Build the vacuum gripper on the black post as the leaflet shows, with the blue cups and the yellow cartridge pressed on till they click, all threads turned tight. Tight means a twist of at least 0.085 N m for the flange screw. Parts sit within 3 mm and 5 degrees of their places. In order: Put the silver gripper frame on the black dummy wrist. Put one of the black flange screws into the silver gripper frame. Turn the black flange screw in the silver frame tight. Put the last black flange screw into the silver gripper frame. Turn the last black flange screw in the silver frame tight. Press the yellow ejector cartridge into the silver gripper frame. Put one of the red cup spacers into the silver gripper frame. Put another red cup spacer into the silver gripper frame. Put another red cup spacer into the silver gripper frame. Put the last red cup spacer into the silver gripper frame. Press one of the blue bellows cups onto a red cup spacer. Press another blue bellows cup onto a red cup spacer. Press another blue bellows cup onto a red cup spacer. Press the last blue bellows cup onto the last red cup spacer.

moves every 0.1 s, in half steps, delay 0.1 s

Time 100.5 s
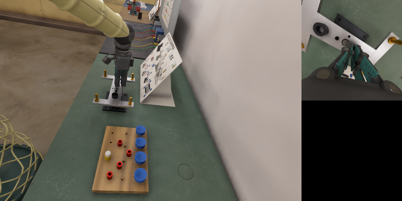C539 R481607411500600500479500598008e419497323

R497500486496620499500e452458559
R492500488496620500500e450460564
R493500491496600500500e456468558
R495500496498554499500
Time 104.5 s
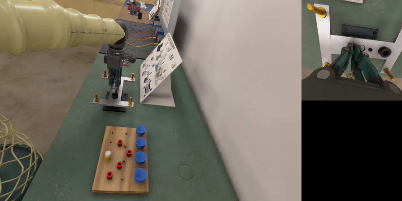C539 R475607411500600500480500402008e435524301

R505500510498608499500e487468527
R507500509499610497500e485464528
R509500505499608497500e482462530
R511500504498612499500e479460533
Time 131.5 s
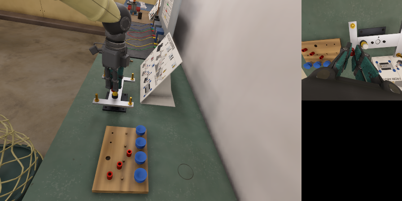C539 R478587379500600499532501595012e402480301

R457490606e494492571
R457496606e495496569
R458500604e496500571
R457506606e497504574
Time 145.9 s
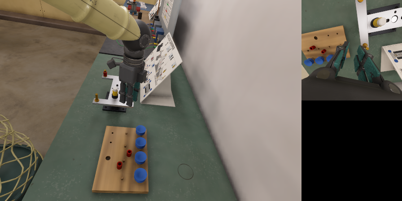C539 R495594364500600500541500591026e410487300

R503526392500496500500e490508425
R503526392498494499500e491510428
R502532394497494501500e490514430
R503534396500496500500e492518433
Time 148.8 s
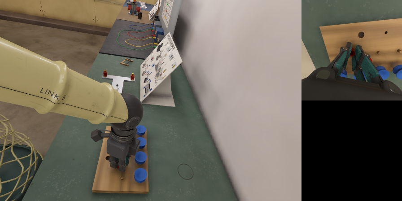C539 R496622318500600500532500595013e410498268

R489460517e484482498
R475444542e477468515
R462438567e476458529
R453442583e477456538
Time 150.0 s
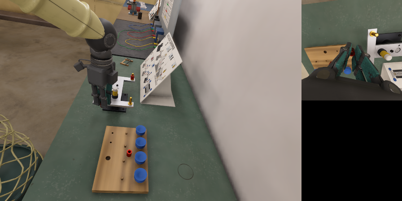C539 R471595363501600499532501595013e398478290

R456490577e490486548
R469500552e498492533
R482508531e503498520
R493508512
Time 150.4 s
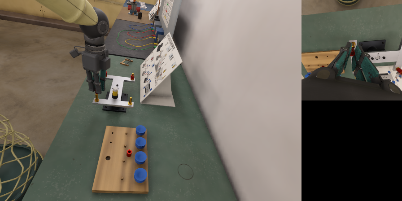C539 R463594378501600499532501595013e396474301

hold
hold
hold
R498508499
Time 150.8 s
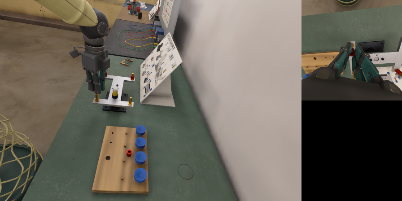C539 R462595378500600500532500595013e396474302

R496520499
R496530499
R500536500
R500538500
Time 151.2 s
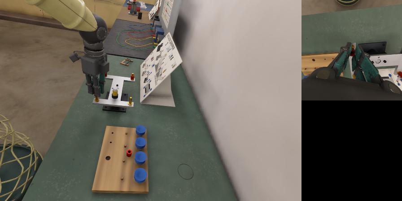C539 R462599378501600500532500595013e397475303

R500532500
R498516499
hold
hold
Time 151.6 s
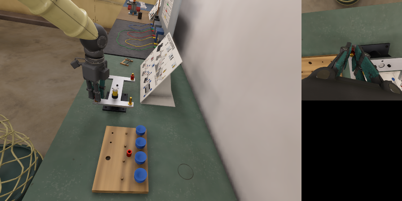C539 R462605378500600500532500595013e400477305

hold
R500502500500500500513
hold
hold
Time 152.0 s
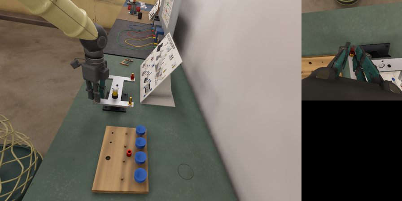C539 R462605378500600500532500595025e400477305

hold
R499490502e502502490
R500476500e495498485
R508460490500496500500
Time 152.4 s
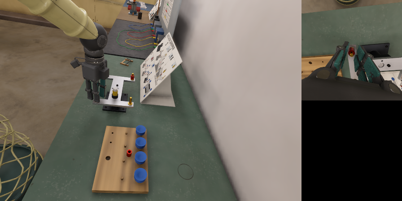C539 R462604378500600500532500595026e400477304

R522446476500490500500
R540448457500486500503
R557466436499486502500
R565484426499486502500e518528436
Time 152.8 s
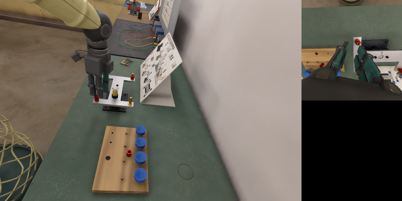C539 R468593371500600500525500597029e398476297

R568496423500486500500
R568506423500486500500
R565514424500486500500
R565522424498488499500e525540456
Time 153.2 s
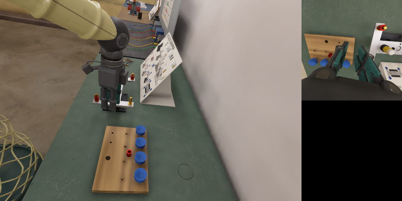C539 R482593355499600500515500599029e402483284

R565528424498488499500
R562536427501488498500
R558544432501486498500
R550550442498486499500e529546475
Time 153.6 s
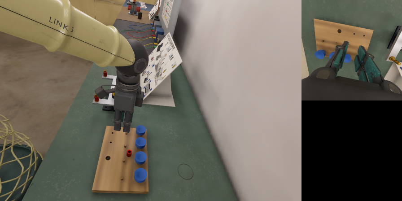C539 R496600338500600501505499600029e407492275

R541554456498488499500e529544481
R525550473498492499500e521532489
R511536487499494497500e515520495
R501522498e507508498
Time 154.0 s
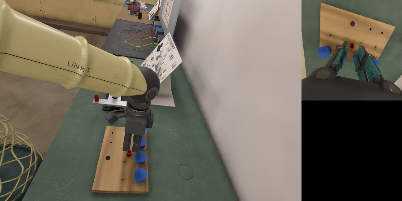C539 R504610329499600500497500600029e413501270

Re502502501
R500502500500500500500
hold
hold
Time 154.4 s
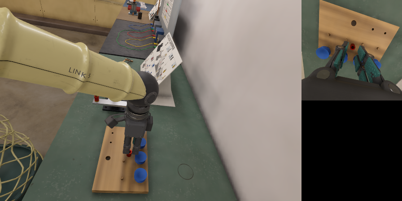C539 R504612329500600500496500600029e414503270

R486504503
R475508503
R478516502
R484524502
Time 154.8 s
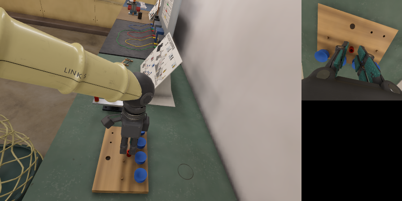C539 R501614330500600500496500600029e413502270

R493532502
R497532501
R498524499
R498516499
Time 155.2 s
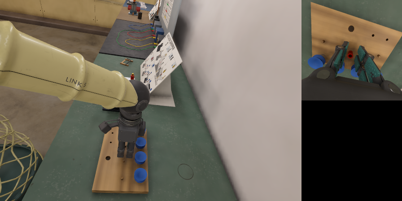C539 R499620330500600500496500600029e415503270

hold
R499502502
R499498502500500500471
hold
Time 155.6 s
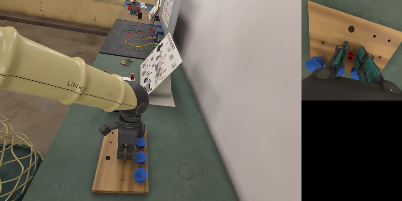C539 R499622330500600500496500600029e415504271

hold
hold
hold
hold
R500480504
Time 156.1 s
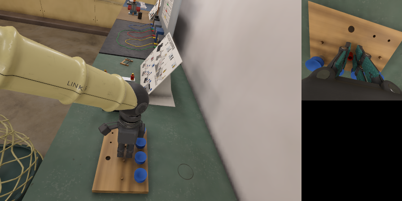C539 R499622330500600500496500600017e415504271

R498458510e489486496
R495434530e485476505
R493426553e486470525
R490426576e490468543
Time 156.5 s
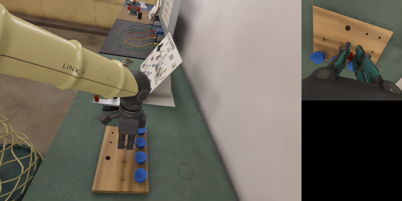C539 R499612334500600500496500600017e413501271

R490436588e495470552
R489444596e499474558
R486450599e501478560
R485458601
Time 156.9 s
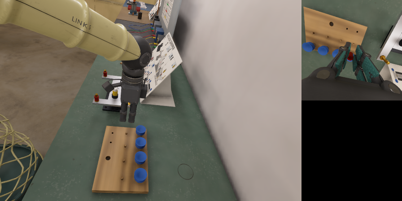C539 R496598353500600499496501600017e412494282

R487466602
R487478596
R489490584e508500552
R493502557
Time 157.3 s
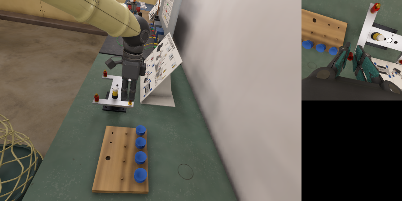C539 R494592374500600499496501600017e413490297

R495512530
R497508514
hold
R500500500
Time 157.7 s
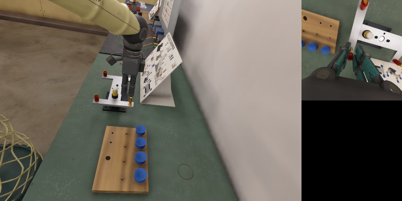C539 R493593380500600499496501600017e414491302

hold
hold
hold
R500506500
R501514498
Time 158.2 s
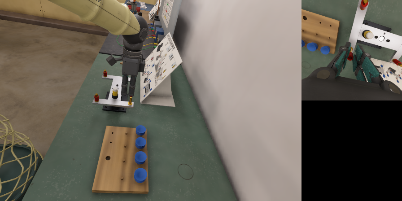C539 R493593380500600500496500600017e415492302

R501518498
R498520499
R497528501503500499500
R500536500
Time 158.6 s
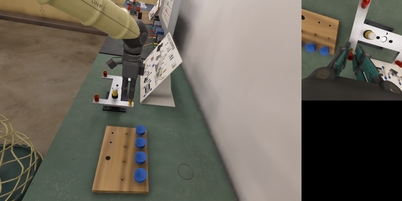C539 R493597380500600500496500600017e415493303

R500532500500500500500
R500522500
R498512499e506508496
hold
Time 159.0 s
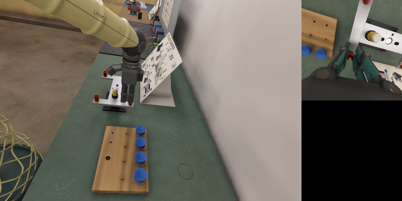C539 R493604380500600500496500600017e417495303

R500500500
hold
R500500500500500500512
hold
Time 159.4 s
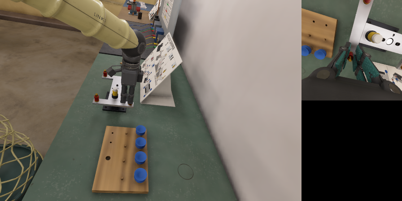C539 R493604380500600500496500600017e418495303

hold
hold
R499496502
R500482500500498500500
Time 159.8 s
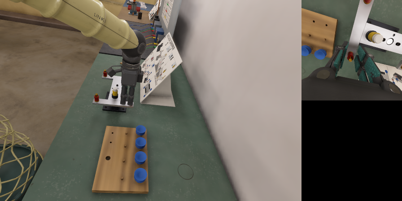C539 R493604380500600500496500600029e418495303

R501468496500494500500
R505458482500484500500
R510456463500472500523
R520464437500464500500e497508435
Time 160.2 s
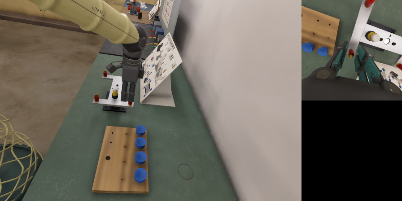C539 R494598378500600500490500600029e416494300

R526478416500462500500e500518423
R530494404500462500500e500524421
R529502402500464500500e499526425
R528508404500466500500e500528427
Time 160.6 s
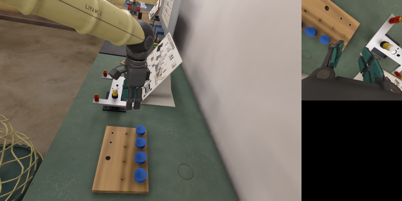C539 R498593362500600501463500593052e415497285

R528514404500466500500e500532432
R531520403498466499500e499534435
R530524404498468499500e499536440
R528528406500468500500e499538442
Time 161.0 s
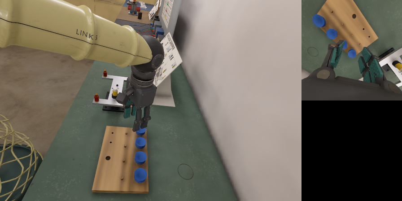C539 R505596341500600501441500580052e415504269

R527532407500466500500e500540444
R526538409498464499500e501542447
R526540416498464499500e501542453
R519544432500468500500
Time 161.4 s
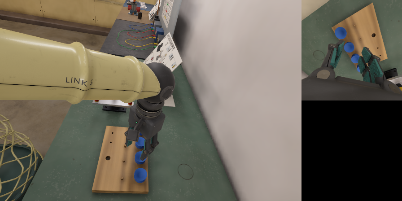C539 R511603320500600501422500563052e415512257

R514540452500472500500
R507530475498478499500
R501520492498486499500
R498508499
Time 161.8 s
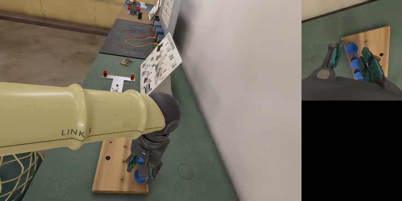C539 R514612309499600501410499544052e415520251

R500502500501498498500
hold
hold
hold
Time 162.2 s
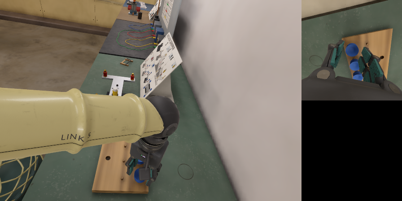C539 R514613308500600501409500542052e415520250

hold
hold
R499496502
hold
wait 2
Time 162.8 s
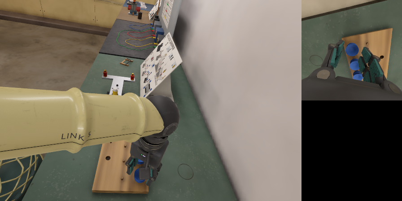C539 R514612309500600501409500542052e415520250

R497514501497500501500
R497528503
R497536503
R498534499e508518497
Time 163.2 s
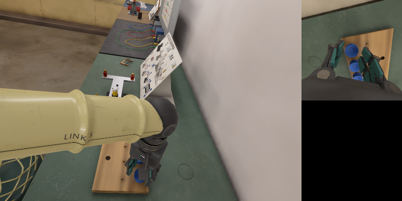C539 R514615309500600500409500542052e416521251

R498526499
R500516500
hold
hold
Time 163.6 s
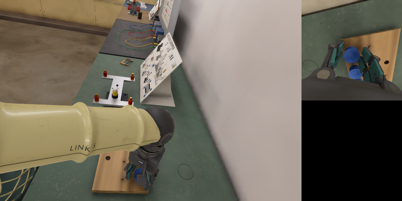C539 R514621309500600500409500542052e417523251

R499498502500500500460
R500500500500500500460
R500500500500500500460
R498500499500500500490
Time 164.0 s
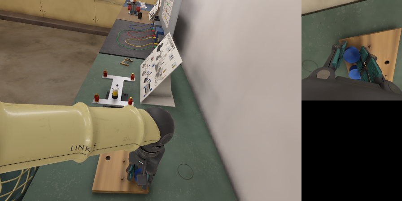C539 R514621309500600500409500542036e417523251

R499500502500500500490
R499500502500500500490
R499500502500500500490
R499500502500500500490
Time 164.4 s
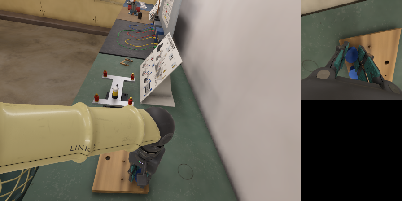C539 R514621309500600500409500542026e417523251

R499500502500500500490
R499500502500500500490
R500500500500500500490
R500500500500500500490
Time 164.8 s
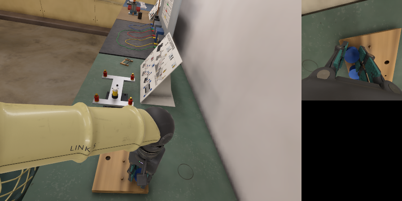C539 R514621309500600500409500542032e417523251

R500500500500500500490
R499500502500500500490
R499500502500502500490
hold
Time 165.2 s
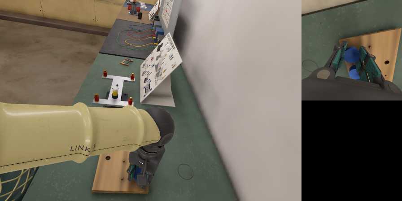C539 R514621309500600500409500542034e417523251

R499490502
R499474502
R496450509
R489428524e488472504
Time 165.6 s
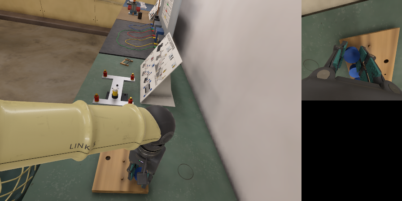C539 R514619309500600500409500542035e417522251

R478420545
R470428568
R463440585
R458448593e496462537
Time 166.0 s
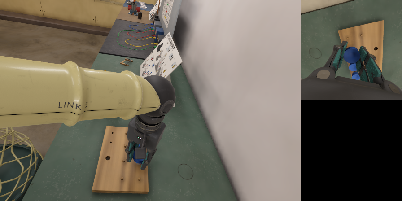C539 R510604318500600500409500542035e414514254

R455458594e499470536
R455466596e501470541
R456472599e504470546
R456474599e503472548
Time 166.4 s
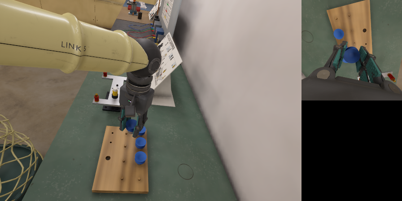C539 R500595338500600499409500542035e413506262

R453476600e503474553
R453480600e503476555
R453484600e504476557
R453488600e505478560
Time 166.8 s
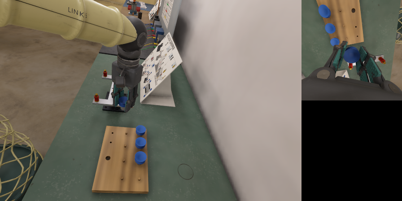C539 R491590359500600499409500543035e414500274

R453488600e504480562
R453490600e504482563
R453492600e504484568
R453494602e503486570
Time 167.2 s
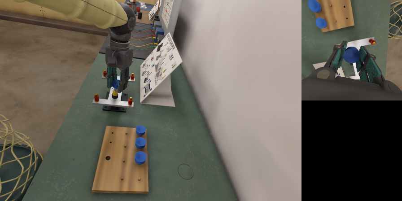C539 R481587381500600499410500543035e415496288

R453498602e503490572
R451500601e502492574
R451504599e501494575
R453508600e500496577
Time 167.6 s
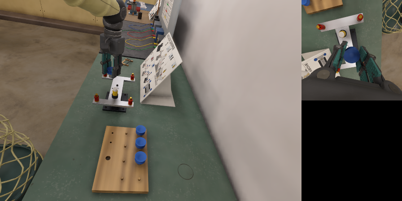C539 R471587403500600499410500543035e416493304

R458514593e502502574
R462518584
R469522563
R481522538
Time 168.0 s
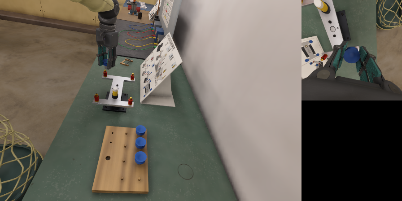C539 R462590423500600499410500543035e416493321

R492516516
hold
hold
hold
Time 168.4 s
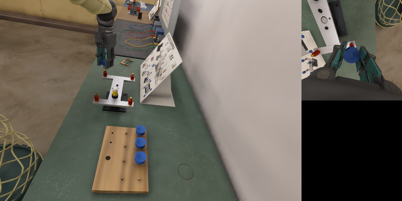C539 R459593428500600499410500543035e416494326

hold
R500500500
hold
R499502497
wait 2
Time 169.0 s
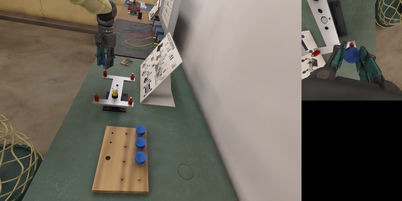C539 R459594428500600500409500543035e416494325

hold
R499508502500498500500
R499516502
R499520502
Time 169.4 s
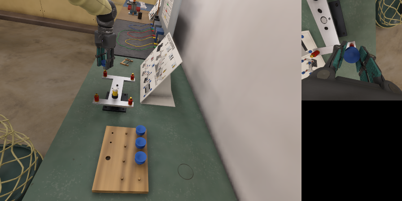C539 R459595428500600500409500542035e417494325

R500520500
R498522499
R500530500e511514500
R499522502
